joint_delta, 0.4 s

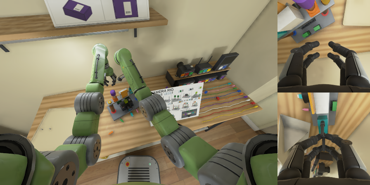R joints -30 39 41 33 106 144 114, 616 31 1080, 14 -22 -96, 85 53 0, 6, tips 18 -11 146, 18 11 147, -18 5 145, -18 -6 146. L joints 2 28 63 18 56 -143 -33, 626 222 1074, -2 0 -100, -6 100 0, 23, tips 18 20 147, 18 -20 146, -18 -20 146, -18 19 146. Torso joints 781. Base. Head 0 52. Camera 110 2 1621, 61 0 -79, 0 -100 0

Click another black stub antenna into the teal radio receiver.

R502484509513502499500494t500514494i500480491m500483491r500517491 L500500500500500500500499t500500499i500500500m500501500r500499500 B500500500
